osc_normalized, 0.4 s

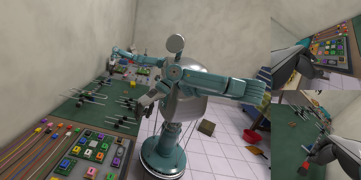R 594 -394 895, 2 2 -100, 25 97 2, 7, tips 15 34 124, 23 56 123, 6 57 124. L 383 473 1016, 0 0 -100, -86 -50 0, 21, tips 15 -22 124, 15 -72 125, 7 -43 74. Base. Camera 490 955 1376, -11 -89 -44, -99 5 14

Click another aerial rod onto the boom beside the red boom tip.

[0.000, -0.001, 0.189, 0.000, 0.000, 0.000, 0.56, 0.000, -0.016, -0.001, 0.001, 0.038, 0.006, 0.001, 0.041, 0.009, 0.000, 0.000, 0.000, 0.000, 0.000, 0.000, 0.57, 0.000, 0.000, 0.000, 0.000, 0.000, 0.000, 0.000, 0.000, 0.000, 0.000, 0.000, 0.000]
